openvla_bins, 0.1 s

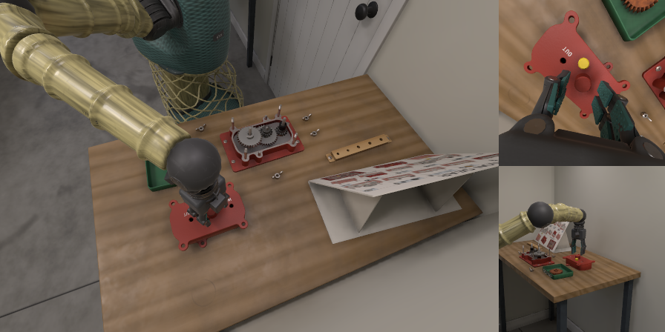R -97 104 595, -3 46 89, 63 -68 38, 50. Base. Camera 672, 4 -46 -88

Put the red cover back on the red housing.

128 128 128 128 128 128 115 128 128 128
